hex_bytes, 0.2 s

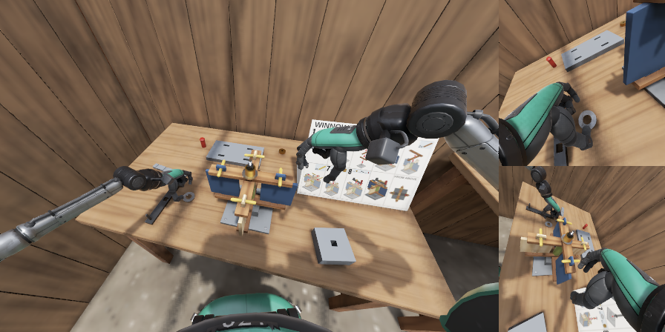R 161 300 269, -1 100 0, -69 0 73, 50, tips 15 14 124, 24 79 125, 6 79 125, -10 40 66, -22 39 59. L -242 542 376, 24 97 -6, -22 -1 -98, 35, tips 15 -13 111, 15 -81 112, 6 -44 74, -10 -40 66, -21 -39 59. Base. Head -3 41. Camera 591, 0 73 69, 100 -1 0

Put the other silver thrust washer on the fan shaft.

8008008008008008007B28008008008008008008008008008008008008008008007EF7FE81780A7E980AA32800800800800800800800800800800800800800800800800800800800800
